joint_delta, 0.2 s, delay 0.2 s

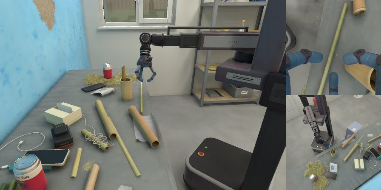R joints -34 77 77 26 -89 5, 482 428 911, -24 38 -90, 87 50 -2, 38, tips 0 -29 135, 23 13 132, -23 13 132. Torso joints 652. Camera -164 1210 1295, 58 -70 -42, -77 -64 0

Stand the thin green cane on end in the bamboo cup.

R413501501319539517501t500500498i501501501m499500500
